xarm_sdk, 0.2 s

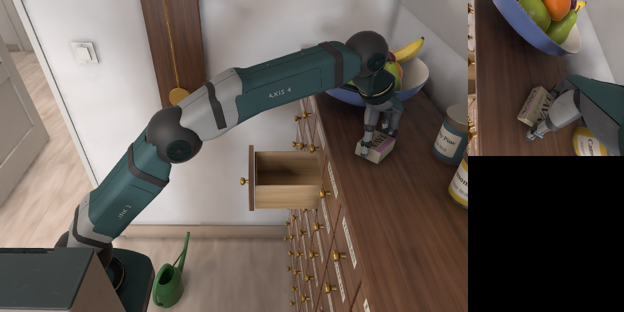R 258 -630 284, -25 0 -97, 59 -80 -15, 55, tips 15 -1 126, 15 94 127, 7 45 63. Camera -342 -355 752, 77 6 -64, 4 -100 -4
arm.set_servo_cartesian([257.7, -629.6, 283.6, -171.0, 11.6, 38.1])
arm.set_gripper_position(486)
arm.move_thumb(15.0, -0.7, 126.0)
arm.move_index(15.2, 93.9, 127.1)
arm.move_middle(6.7, 44.5, 63.3)

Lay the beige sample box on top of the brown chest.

arm.set_servo_cartesian([257.7, -629.6, 283.7, -171.0, 11.5, 38.2])
arm.set_gripper_position(520)
arm.move_thumb(15.0, -4.2, 125.0)
arm.move_index(15.1, 97.1, 126.0)
arm.move_middle(6.7, 42.5, 70.3)
